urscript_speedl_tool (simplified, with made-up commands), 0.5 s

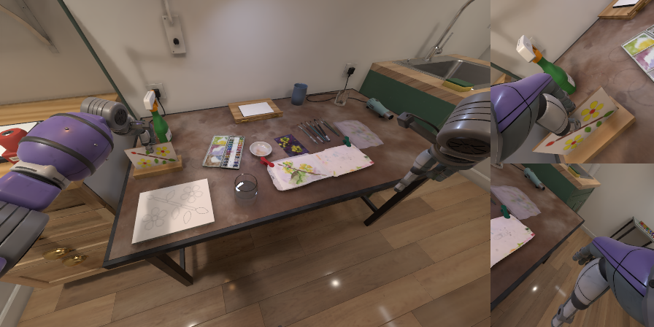R 420 329 262, 0 100 0, 90 0 44, 96, tips 15 -12 123, 21 106 124, 4 106 125, -13 107 122. L -345 410 471, -5 100 -2, 11 -2 -99, 2, tips 15 -37 124, 20 -56 126, 4 -53 125, -13 -50 122. Base. Camera 522, 0 72 69, 100 0 0

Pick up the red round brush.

right: speedl(in_tool([0.000, 0.000, 0.000, 0.00, 0.00, 0.00]), a=5)
right: rq_move(0)
right: set_thumb([0.000, 0.000, 0.000])
right: set_index([0.000, 0.000, 0.000])
right: set_middle([0.000, 0.000, 0.000])
right: set_ring([0.000, 0.000, 0.000])
left: speedl(in_tool([0.000, 0.000, 0.000, 0.00, 0.00, 0.00]), a=5)
left: rq_move(178)
left: set_thumb([0.000, 0.028, 0.000])
left: set_index([0.000, -0.029, 0.000])
left: set_middle([0.000, -0.033, 0.001])
left: set_ring([0.001, -0.031, 0.000])
set_base([0.000, 0.000, 0.000])
